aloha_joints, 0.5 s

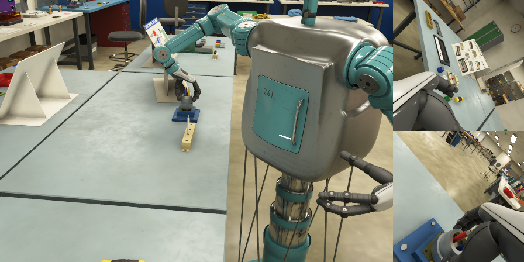R joints 77 115 -103 101 101 -96 -168, 77 -579 86, 0 0 -100, -87 50 0, 49, tips 15 15 125, 24 79 126, 7 79 125. L joints -24 24 53 127 105 -68 57, 332 354 248, 36 -93 5, -87 -32 38, 96, tips 15 12 123, 21 -106 124, 4 -106 125. Torso joints 363. Base. Camera 913 716 619, -52 -75 -41, -83 56 2
[-0.413, 0.412, 0.922, 2.221, 1.838, -1.180, 1.000, 1.00, 0.015, 0.012, 0.123, 0.021, -0.106, 0.124, 0.004, -0.106, 0.125, 1.352, 2.014, -1.800, 1.762, 1.762, -1.681, -2.927, 0.51, 0.015, 0.015, 0.125, 0.024, 0.079, 0.126, 0.007, 0.079, 0.125, 0.363, 0.000, 0.000, 0.000]

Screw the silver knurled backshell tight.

[-0.412, 0.412, 0.922, 2.220, 1.839, -1.180, 0.999, 1.00, 0.015, 0.012, 0.123, 0.021, -0.106, 0.124, 0.004, -0.106, 0.125, 1.350, 2.013, -1.799, 1.763, 1.764, -1.682, -2.921, 0.29, 0.015, 0.020, 0.125, 0.024, 0.073, 0.126, 0.007, 0.074, 0.125, 0.363, 0.000, 0.000, 0.000]
